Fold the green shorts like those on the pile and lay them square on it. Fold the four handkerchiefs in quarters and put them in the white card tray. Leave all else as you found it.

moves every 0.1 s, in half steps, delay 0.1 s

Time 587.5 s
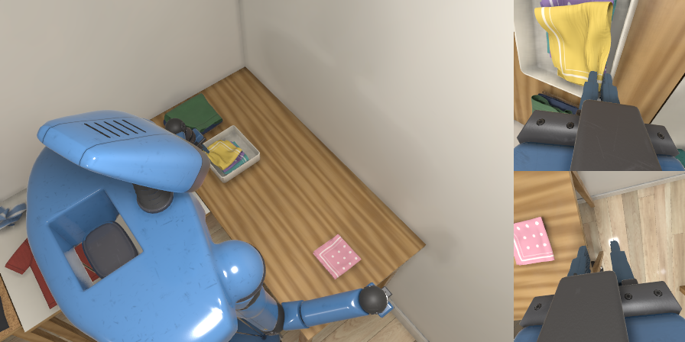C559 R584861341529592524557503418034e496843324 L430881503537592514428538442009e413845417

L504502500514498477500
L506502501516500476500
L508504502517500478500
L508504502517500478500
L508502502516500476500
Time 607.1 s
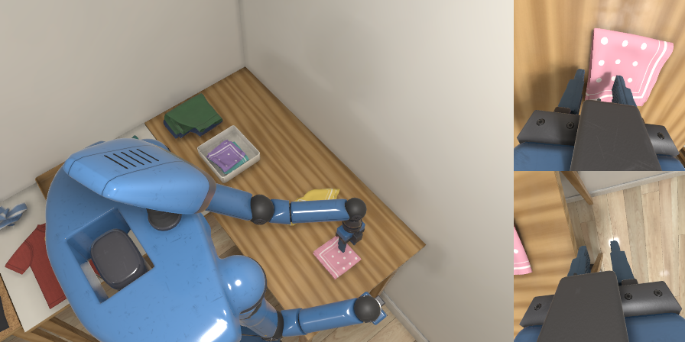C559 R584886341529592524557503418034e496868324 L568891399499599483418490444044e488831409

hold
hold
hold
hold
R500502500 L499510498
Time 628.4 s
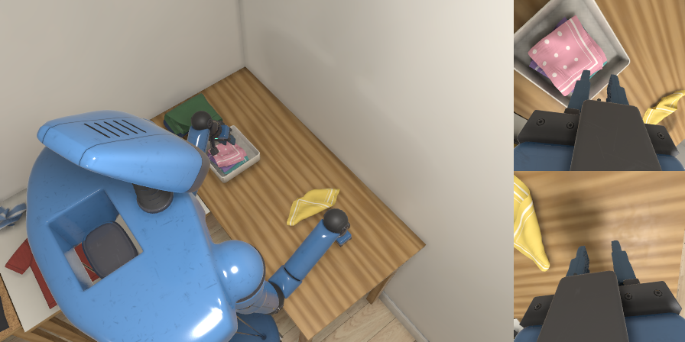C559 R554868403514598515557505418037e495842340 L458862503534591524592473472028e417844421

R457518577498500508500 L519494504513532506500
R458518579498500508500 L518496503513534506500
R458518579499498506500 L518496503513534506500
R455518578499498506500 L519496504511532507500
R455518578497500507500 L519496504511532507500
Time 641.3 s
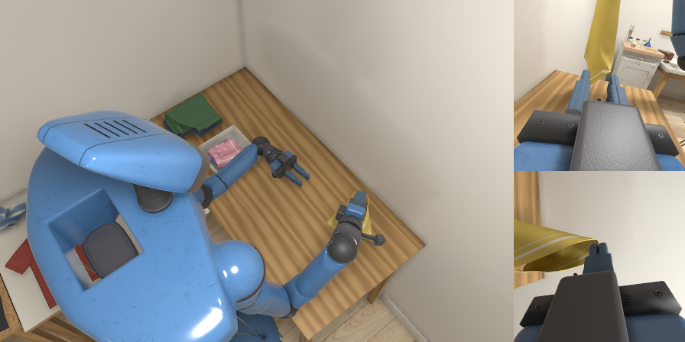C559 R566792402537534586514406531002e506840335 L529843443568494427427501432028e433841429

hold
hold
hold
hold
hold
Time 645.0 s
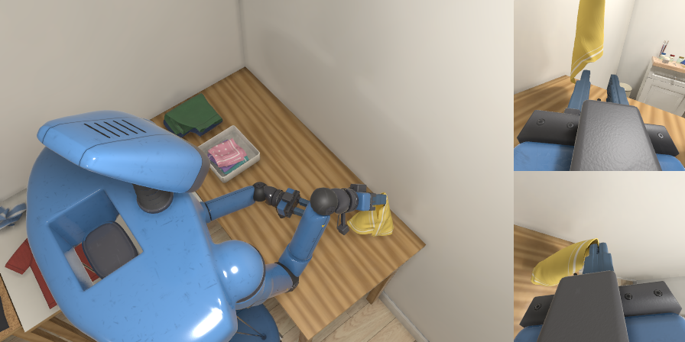C559 R584796399583551524555436445002e507834355 L538855416587483454453501412028e417845411

R508502497508520505500 L507506481499492498500
R505500497507516503500 L506504487499494498500
hold
R500500500501502502500 L499500498
R500500500
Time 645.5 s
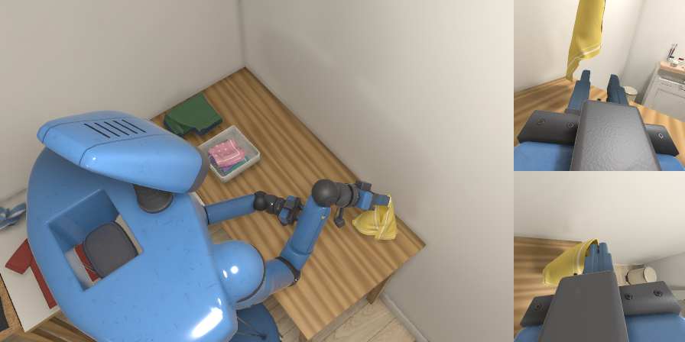C559 R585797398584552515548442434002e508833357 L540857413589482458458501409028e416845410

hold
hold
hold
hold
hold
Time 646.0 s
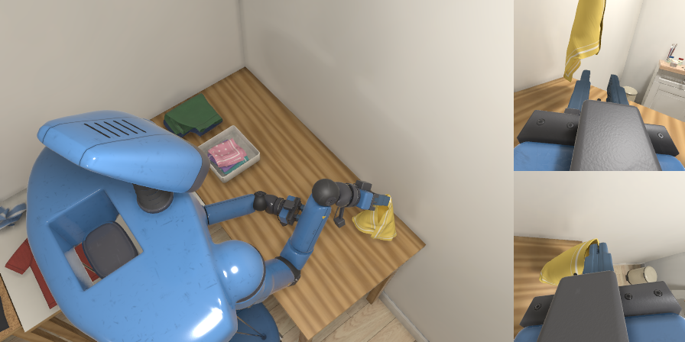C559 R585797398584553515548442434002e508833357 L540857413589482458458501409028e416845410

hold
hold
hold
hold
hold
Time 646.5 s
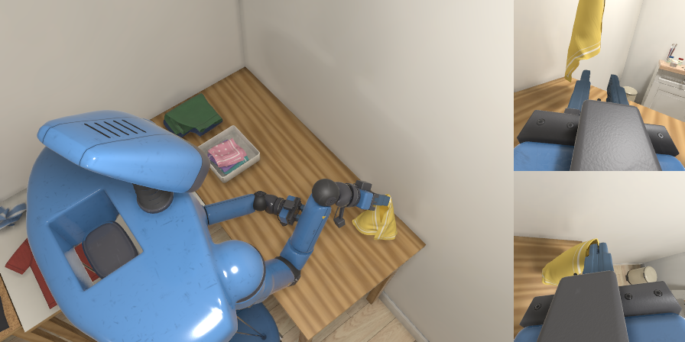C559 R585797398584553515548442434002e508833357 L540857413589482458458501409028e416845410

hold
hold
hold
hold
hold
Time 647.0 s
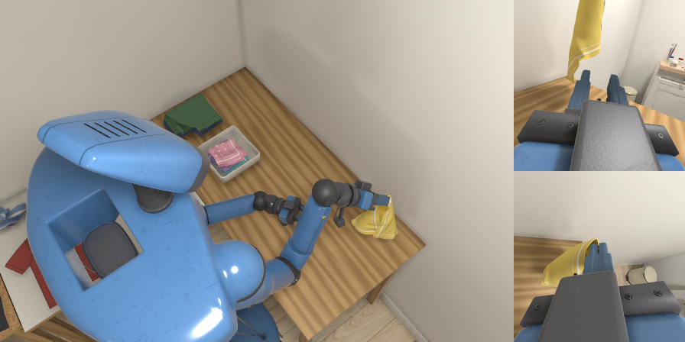C559 R585797398584553515548442434002e508833357 L540857413589482458458501409028e416845410

hold
hold
hold
hold
hold
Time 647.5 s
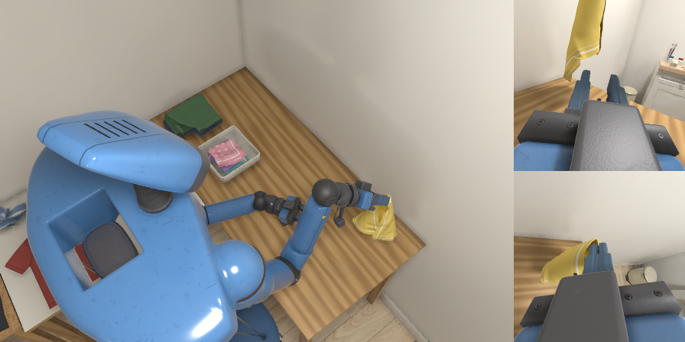C559 R585797398584553515548442434002e508833357 L540857413589482458458501409028e416845410

hold
hold
hold
hold
hold
hold
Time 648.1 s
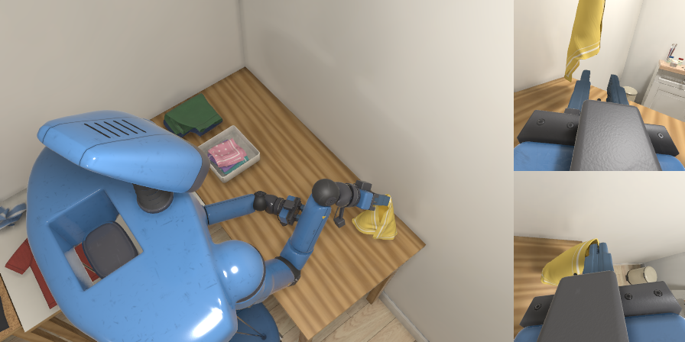C559 R585797398584553515548442434002e508833357 L540857413589482458458501409028e416845410

hold
hold
hold
hold
hold
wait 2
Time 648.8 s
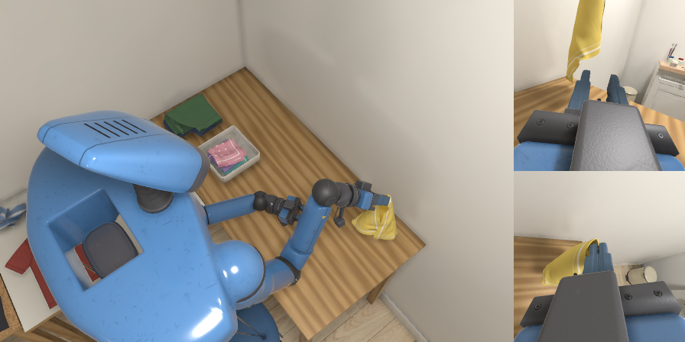C559 R585797398584553515548442434002e508833357 L540857413589482458458501409028e416845410

hold
hold
hold
hold
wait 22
R504500491497494499500 L498498504499498503500
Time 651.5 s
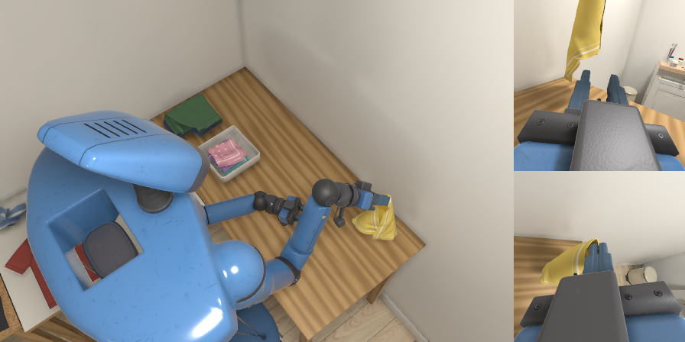C559 R585797398584553515548442434002e508833357 L540857413589482458458501409028e416845410

R508502483493486500500 L495498508500498507500
R512504474490480499500 L491500513500496512500
R514506465488474500500 L489500516500494514500
R516506462487470501500 L490498518501494516500
R516504462486470500500 L490500521501494516500
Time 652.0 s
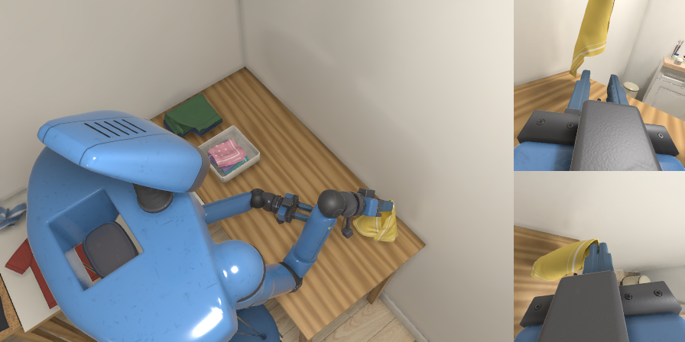C559 R588798393581554523557438447002e510834351 L538857415591489461460497408028e412845409

R515506464486470500500 L488500519498494515500
R515506464486470500500 L488498519498494515500
R514506463486470500500 L488498519501494516500
R514506463487472499500 L488500519501494516500
R514506463487472499500 L490500521501494516500
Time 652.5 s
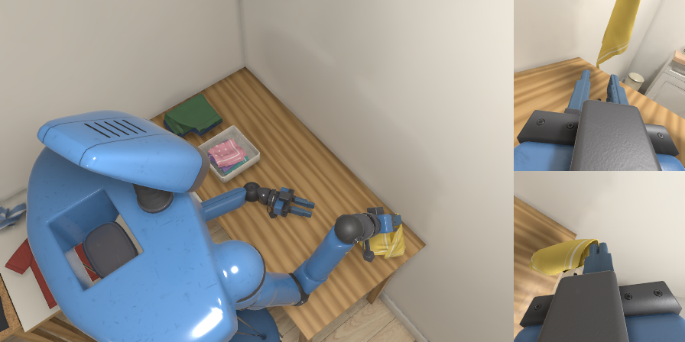C559 R592799382572558538569432474002e515835342 L535856421594503466467491406028e408845407

R514508463486472500500 L488500522501494516500
R512512464482472497500 L486500523499492517500
R509516466480474494500 L484502527499492517500
R509518466480476494500 L484502527499494517500
R509518466480476494500 L484500527499494517500
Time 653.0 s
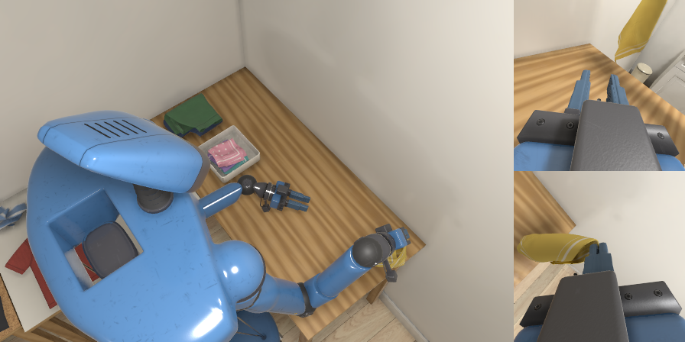C559 R596803372562563546570428504002e520834334 L531857427594519473475486404028e406844405

R509518466480476494500 L484500527501494516500
R509520466480476494500 L484502527501494516500
R509520466479476492500 L484502527499494517500
R509520466479476492500 L484500527499492517500
R509518466480476494500 L484500527501492516500
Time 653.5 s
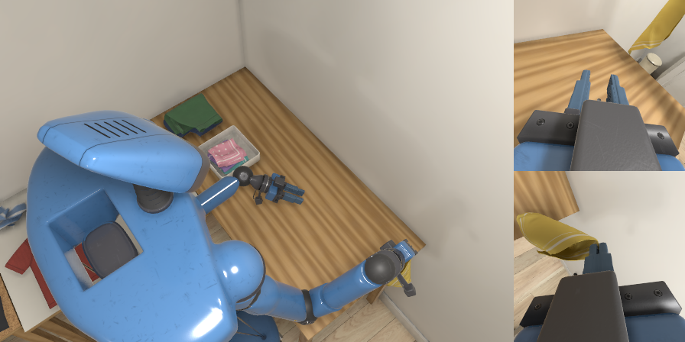C559 R598808363555569547560428534002e521834329 L527857435591534478483483403028e406844405

R509520466480476494500 L484500527501494516500
R507528470478476495500 L480502529500494519500
R502538473477476498500 L480504532500492522500
R498548478477478501500 L480506536500492522500
R495558482478478502500 L477508538501492523500
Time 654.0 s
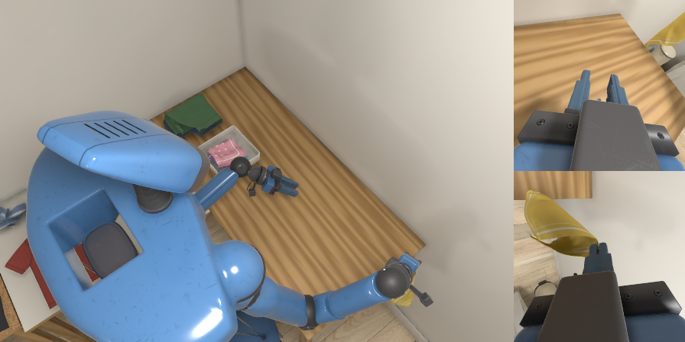C559 R600816354547576545546435561002e522833325 L522858443585550484493480402028e409845406

R492562484476478503500 L475508539499490524500
R492560484476478503500 L475506539499490524500
R492560484477478505500 L475506539501492523500
R494560483477478505500 L475508539499492524500
R494560483476478503500 L477508538499490524500
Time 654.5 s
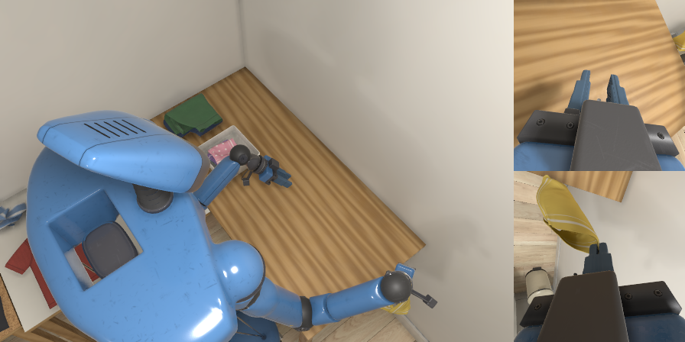C559 R598834348535587535530455584002e518836325 L514860455572569491507480402028e416845411

R493560485478480502500 L478508536502490525500
R490560492482484505500 L479510530501492523500
R489560498484488508500 L482510528500492522500
R489560502485488510500 L481512526501492523500
R489560502485490510500 L483512525501492523500
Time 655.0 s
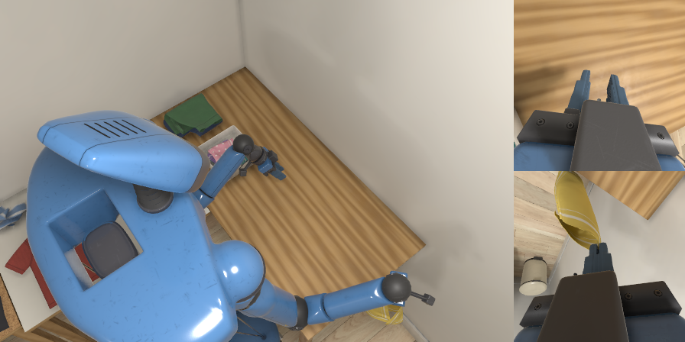C559 R596850346526594524518471594002e514838326 L509863464557582496519482403028e421844416

R489562502485490510500 L483512525500492522500
R489560502486490509500 L483512525500492522500
R489560502486490509500 L483512525501492523500
R488558503486490509500 L482512523501492523500
R487550506490492506500 L483512522498492520500
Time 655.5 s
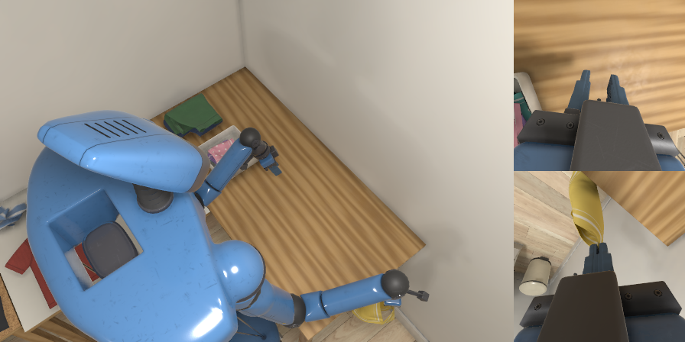C559 R593868347515598512510486599002e511839328 L504866471537593500530488405028e427843422

R488540510493494507500 L487512520499492517500
R487534513494496506500 L487514517501494516500
R485532514496496505500 L489512516501494516500
R484534515 L486512516501494516500
R485532514497498502500 L486512516501494516500
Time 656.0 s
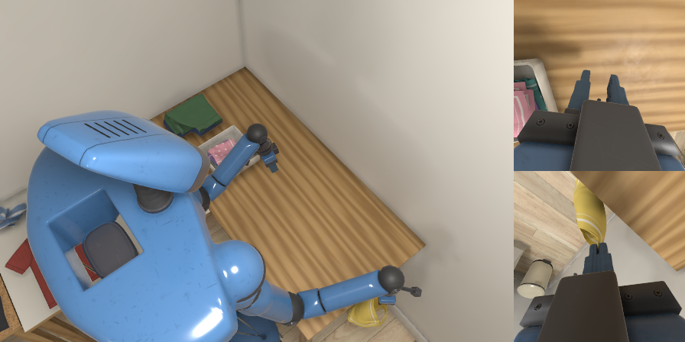C559 R590880350508600506505494600002e508840330 L500870477519598501539494408028e433841427

R488526510498498504500 L490510514499496513500
R493516507499498503500 L494506509499496510500
R496508505 L496502505
hold
hold
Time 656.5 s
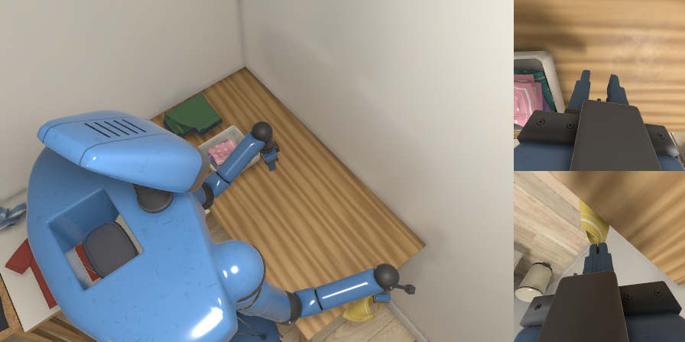C559 R587886352506600505504495600002e507840330 L498872479510599502542497409028e435840429

hold
hold
hold
hold
hold
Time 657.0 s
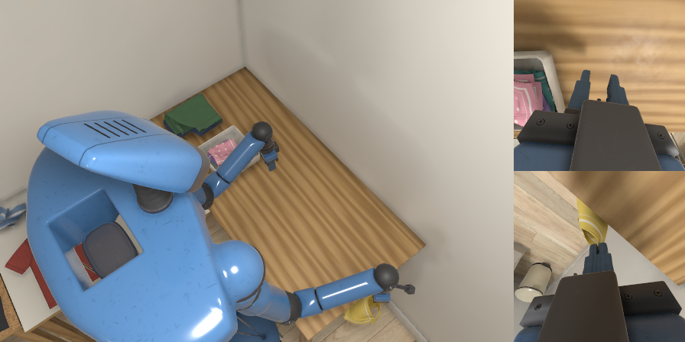C559 R587886352506600505504495600002e507840330 L498872479510599502542497409028e435840428

hold
hold
hold
hold
hold
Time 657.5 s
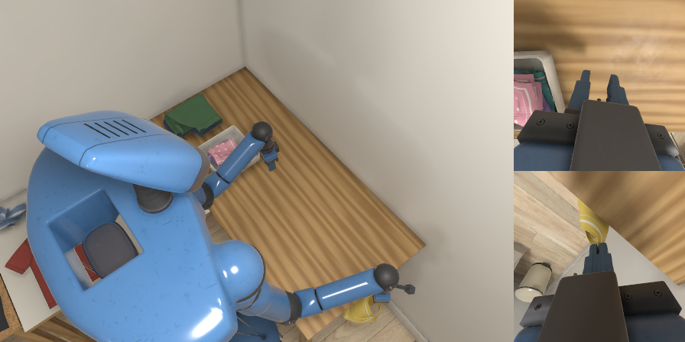C559 R587886352506600505504495600002e507840330 L498872479510599502542497409028e435840428

hold
hold
hold
hold
hold
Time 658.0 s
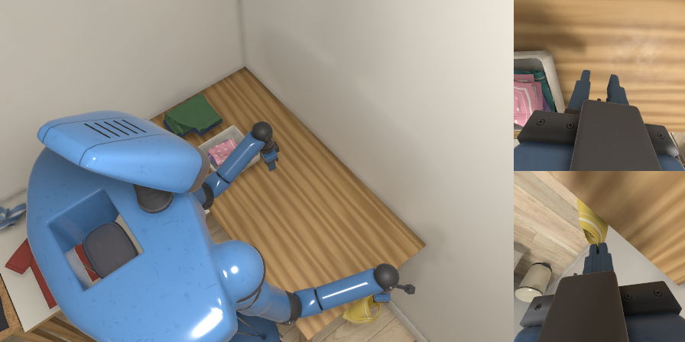C559 R587886352506600505504495600002e507840330 L498872479510599502542497409028e435840428

hold
hold
hold
hold
hold
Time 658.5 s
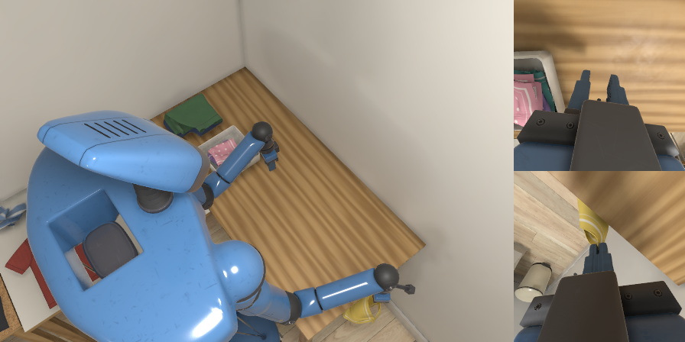C559 R587886352506600505504495600002e507840330 L498872479510599502542497409028e435840428

hold
hold
hold
hold
hold
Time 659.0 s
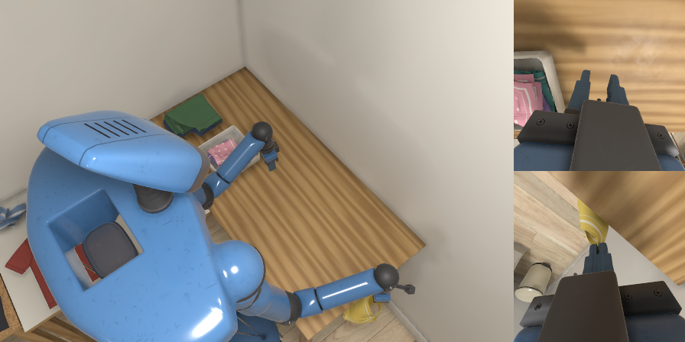C559 R587886352506600505504495600002e507840330 L498872479510599502542497409028e435840428

hold
hold
hold
hold
hold
hold
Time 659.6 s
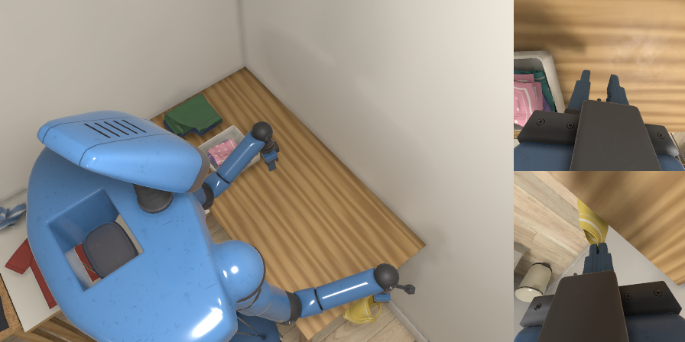C559 R587886352506600505504495600002e507840330 L498872479510599502542497409028e435840428

hold
hold
R496502505497498499500
R492508510496496500500
R489512516496496500500
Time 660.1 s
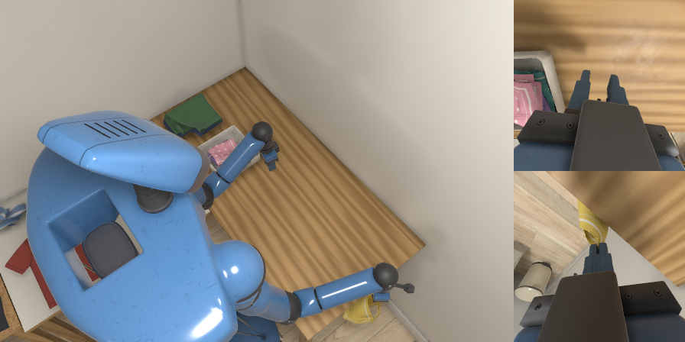C559 R587886353506600504503496600002e507840330 L498872479510599502542497409028e435840428

R485516521494494502500
R483516522494494502500
R483516522494494502500
R483512525493494500500
R483508525491492496500
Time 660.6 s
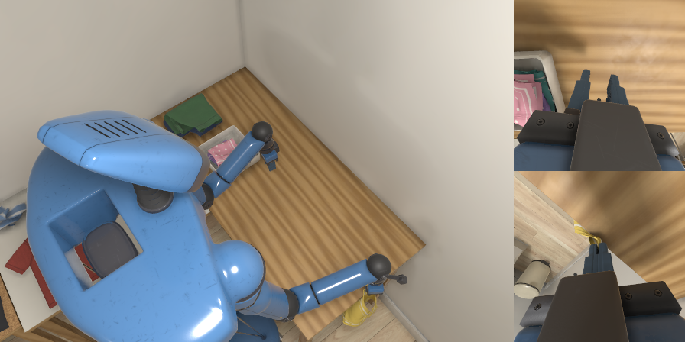C559 R583891359505600498497502600002e505840333 L498872479510599502542497409028e435840428

R483504525491492496500
R484502527491492496500
R484500527490492495500
R481500526490492495500
R483500525491490496500
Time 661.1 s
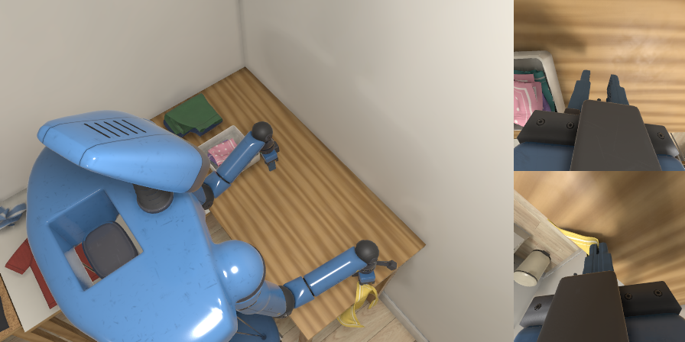C559 R578892366510599489490512599002e502841335 L498872479510599502542497409028e435840428

R483502525489490498500
R484502527489492498500
R484500527491492496500
R482500528491494496500
R482500528491494496500
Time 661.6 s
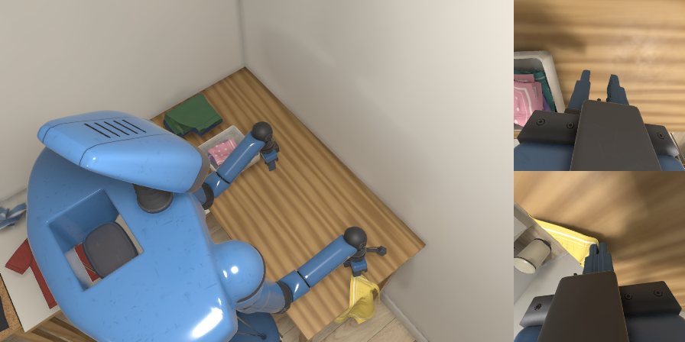C559 R573892374514597480482522596002e500841338 L498872479510599502542497409028e435840428

R484500527492494498500
R484500527492494498500
R484500527491494496500
R482500528492494498500
R482498528492494498500
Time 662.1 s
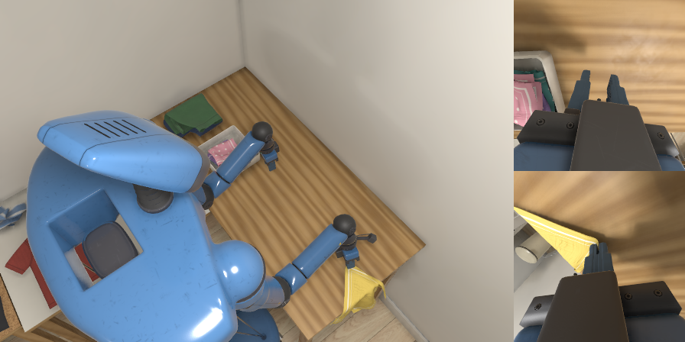C559 R569892381518594472478531592002e499840343 L498872479510599502542497409028e435840428

R482498528492494498500
R484500527492494498500
R486500526492494498500
R487500520493496497500
R491498515496496498500
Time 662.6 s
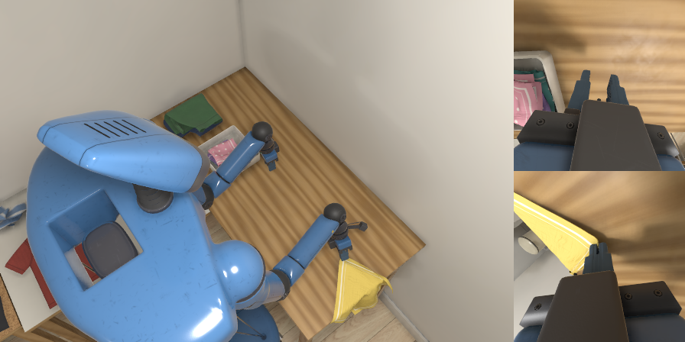C559 R564892389522591466473539588002e499839348 L498872479510599502542497409028e435840428

R495498508497498499500
hold
hold
hold
hold
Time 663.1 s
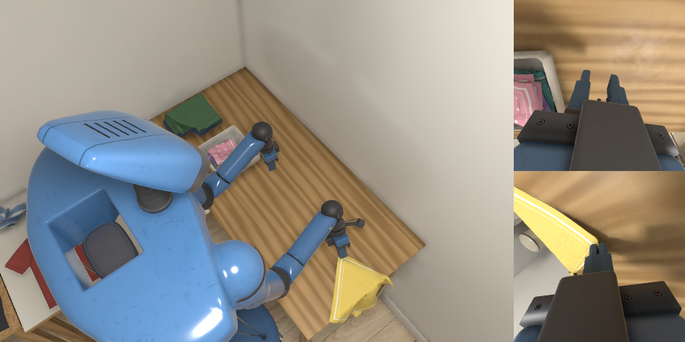C559 R563892390523591465473541587002e499839349 L498872479510599502542497409028e435840428

hold
hold
hold
hold
hold
